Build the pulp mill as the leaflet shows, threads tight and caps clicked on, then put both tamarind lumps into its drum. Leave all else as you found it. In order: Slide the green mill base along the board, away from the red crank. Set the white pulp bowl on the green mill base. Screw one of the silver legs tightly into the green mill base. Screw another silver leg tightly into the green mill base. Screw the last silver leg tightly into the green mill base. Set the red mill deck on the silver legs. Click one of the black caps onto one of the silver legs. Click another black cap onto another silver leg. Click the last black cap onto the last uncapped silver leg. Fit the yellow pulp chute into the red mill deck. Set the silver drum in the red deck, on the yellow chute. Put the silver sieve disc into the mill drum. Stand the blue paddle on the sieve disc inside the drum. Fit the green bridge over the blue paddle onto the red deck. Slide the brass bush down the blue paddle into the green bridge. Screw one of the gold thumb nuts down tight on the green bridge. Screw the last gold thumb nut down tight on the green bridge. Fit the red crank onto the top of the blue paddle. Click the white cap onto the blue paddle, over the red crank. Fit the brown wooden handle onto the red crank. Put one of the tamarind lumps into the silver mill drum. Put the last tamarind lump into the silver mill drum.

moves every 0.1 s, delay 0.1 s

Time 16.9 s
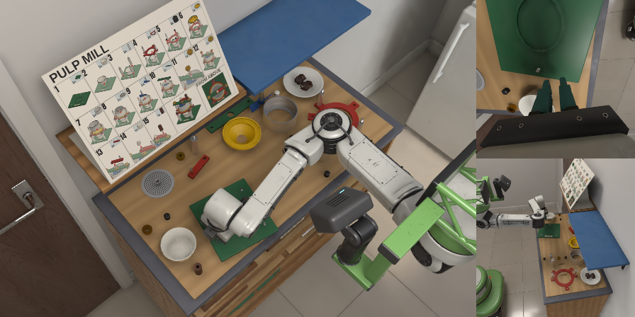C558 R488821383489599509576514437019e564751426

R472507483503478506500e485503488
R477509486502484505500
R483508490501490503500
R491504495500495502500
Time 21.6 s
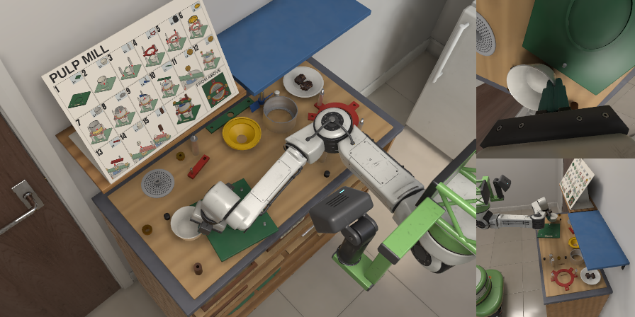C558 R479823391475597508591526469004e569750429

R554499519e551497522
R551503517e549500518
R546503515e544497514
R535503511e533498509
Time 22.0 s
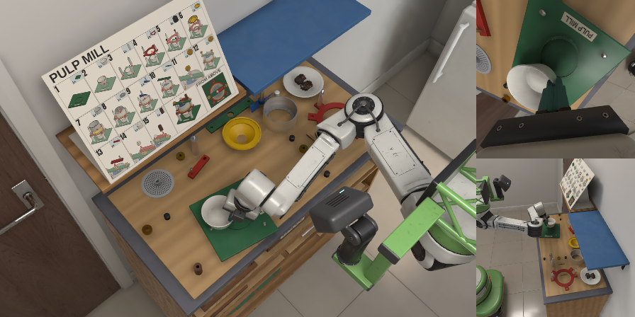C558 R504821399475597508591526469004e590748439

R523502507
R511501503
hold
hold
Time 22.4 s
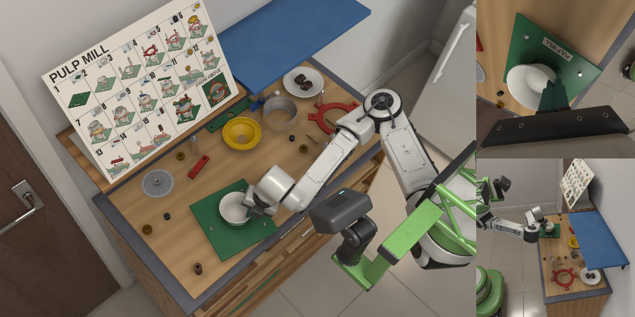C558 R515822402476597508591526469004e601748441

hold
hold
R500504502500500501500
R499509503
R499512502
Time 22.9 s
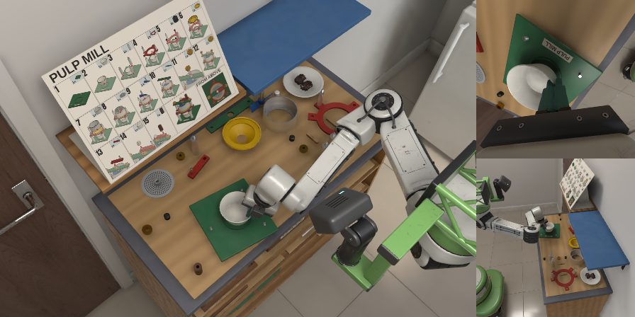C558 R515823403475597508591526469004e601749441

R499511501
R500508500
R501505500
hold
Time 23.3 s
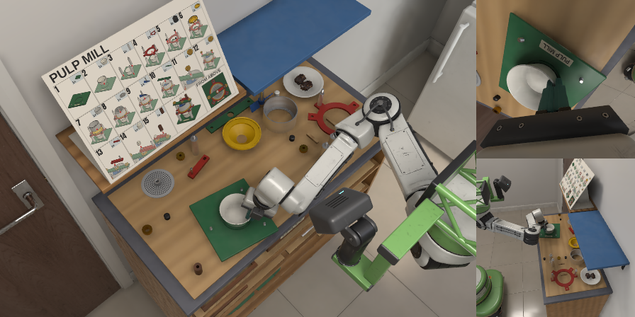C558 R515828403475597508591526469004e601752441

hold
R500500500500500500513
hold
hold
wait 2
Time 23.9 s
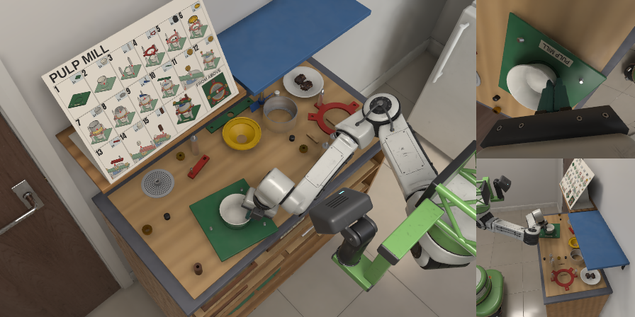C558 R515828403475596508591526469010e601753441

hold
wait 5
R502494499
R503487499
R504483499501499499500
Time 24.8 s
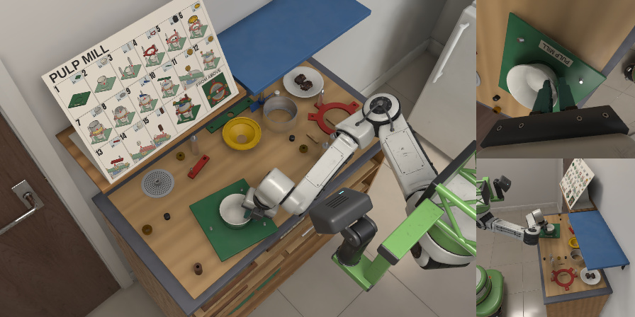C558 R515827403475596508591526469017e602752441

R504484501503497498522
R501486505506492497500
R497487512509488495500
R490483526513483493500e485466496
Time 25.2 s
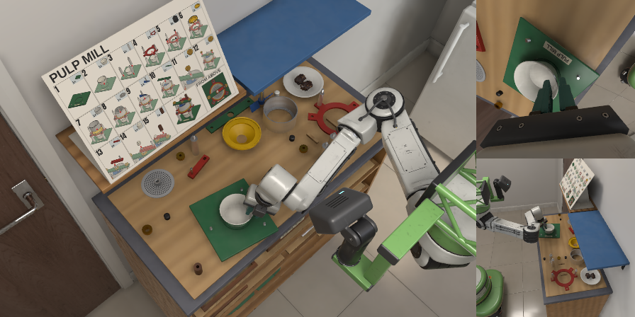C558 R516821404477597511593526475021e601746441

R482478539516480492500e481462493
R473480549518479494500e481469492
R466488552518479495500e480482492
R460498553519478497500e479494493
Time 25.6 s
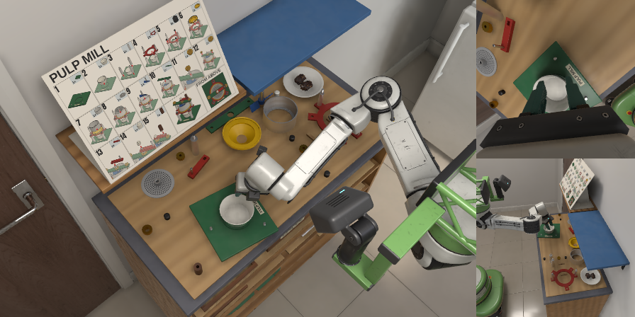C558 R509813419481595526598518506039e594733439

R457508552519478499500e478507494
R456513551519479501500e479516495
R456514549519479503500e483518496
R458513546518480504500
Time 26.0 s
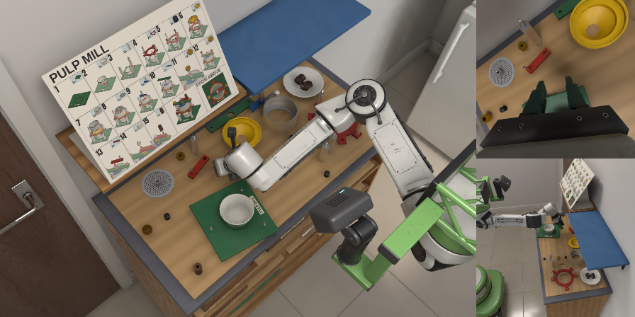C558 R494814438475587542593509536039e585734436

R463511542516482505500
R472508531512486504500
R482506520508490504500
R491503509504494503500
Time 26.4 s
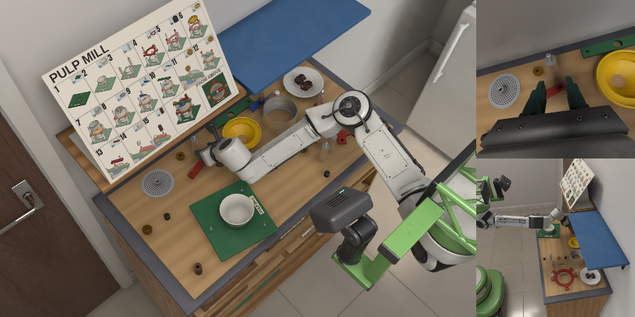C558 R477820458458574553579501562039e580742435

R498502503
hold
hold
hold
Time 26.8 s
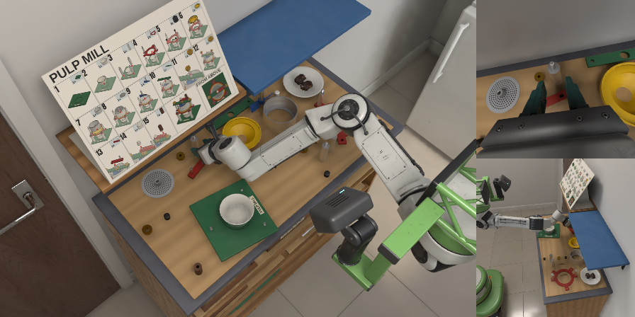C558 R474820461453571553575500566039e580744435

R496506505
R491512511
R489516513
R489516513
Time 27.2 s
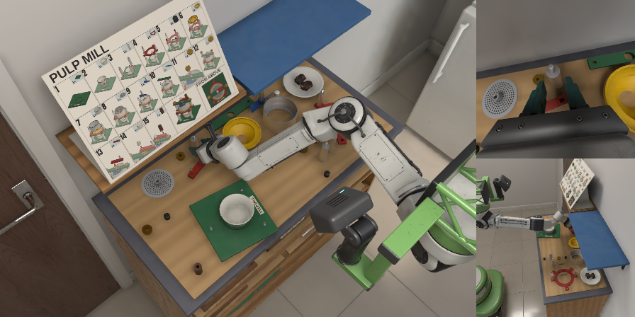C558 R472824464453571553575500566039e578747434

R492513510500501500500
R494509507
R497504503500500500500
hold
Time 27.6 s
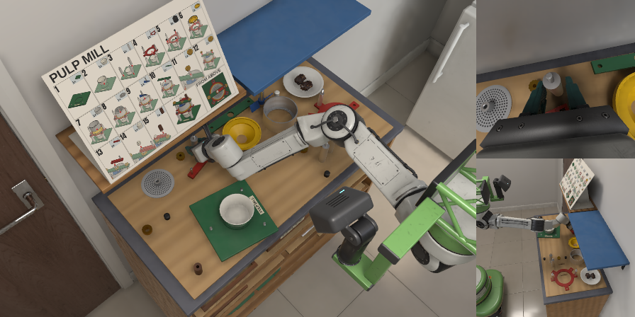C558 R469829468454571554576500565039e574752432

hold
R500499500500500500461
hold
hold
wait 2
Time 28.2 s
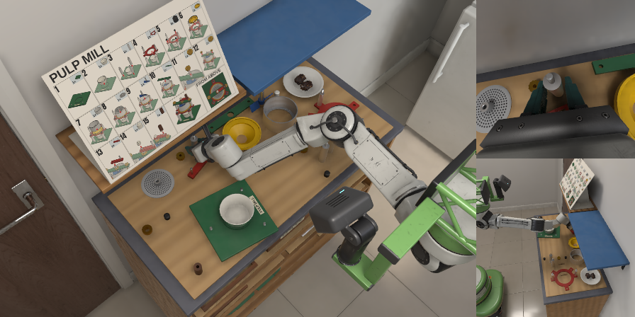C558 R469829468454571553576500566032e574752432

hold
hold
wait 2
R501496498500501500500
R501491495
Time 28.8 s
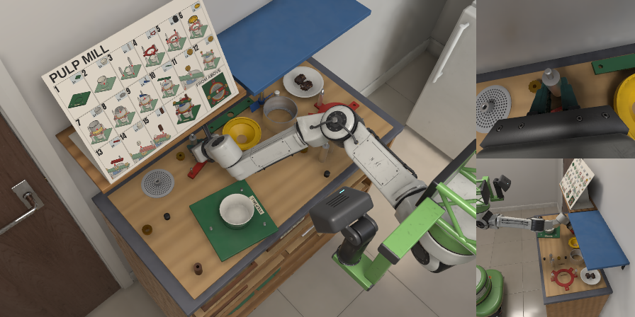C558 R469829468454571553576500565023e574752432

R503483488500502500500
R507480478500504500500e502481502
R512482464500507500500
R516486453500510500500
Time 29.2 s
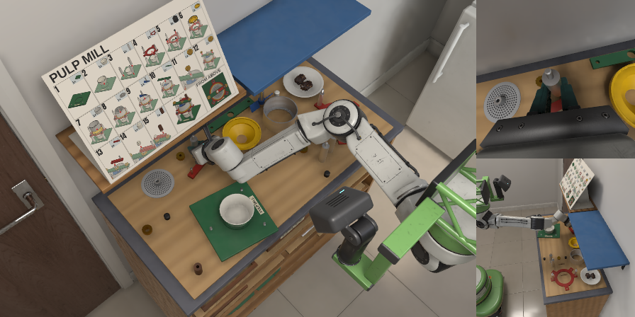C558 R471822461456571555579500562023e575747432

R517491445500510500500
R515495441500508499500
R514498439500506499500
R513497439500506500500
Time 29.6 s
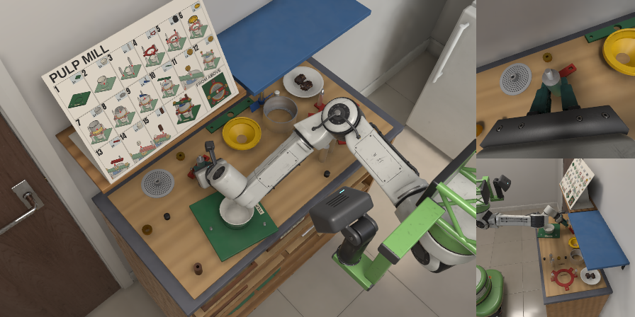C558 R476819441463571560585500553023e573744431

R512496438500505500500e477496486
R511496439500504499500e474496483
R510496442500503499500e475501483
R509497448500503500500e477505483
